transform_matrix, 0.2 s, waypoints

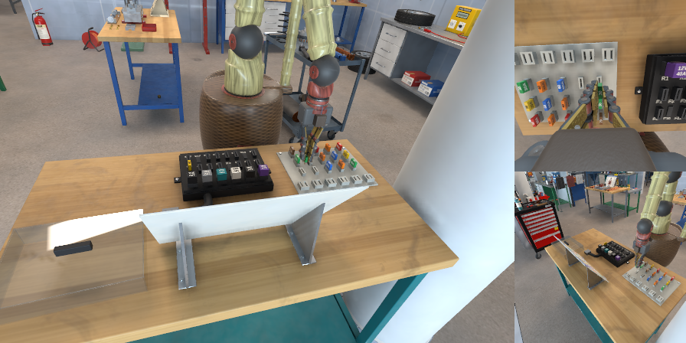R 425 179 83, 1 0 -100, 13 -99 0, 8. Camera 1174 -133 606, -77 16 -61, 13 99 9
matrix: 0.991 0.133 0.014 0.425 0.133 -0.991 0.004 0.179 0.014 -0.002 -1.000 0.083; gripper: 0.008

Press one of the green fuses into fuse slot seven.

matrix: 0.991 0.133 0.008 0.427 0.133 -0.991 0.001 0.149 0.008 0.000 -1.000 0.113; gripper: 0.000
